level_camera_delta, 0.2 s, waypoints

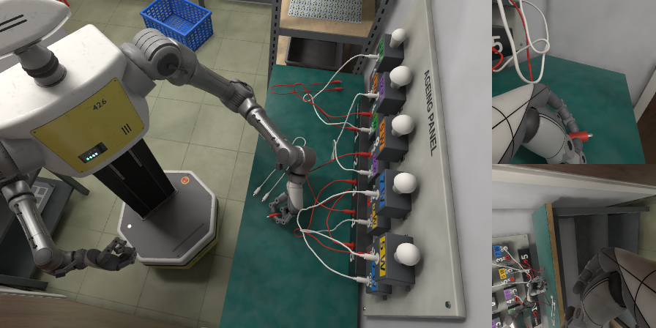R -405 1001 203, 78 -32 55, 58 70 -42, 10, tips 17 32 122, 18 70 123, 7 47 80, -11 43 71. L 77 1045 313, -61 74 -27, -41 0 91, 0, tips 18 -38 122, 20 -61 124, 7 -48 69, -11 -46 61. Base. Camera 1868, -2 90 45, 100 2 0

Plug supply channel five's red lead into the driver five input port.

R500500500500500500500t500500500i500500500m500500500r500501500 L503462514499493505501t501493498i500507497m500499499r500500500 B500500500
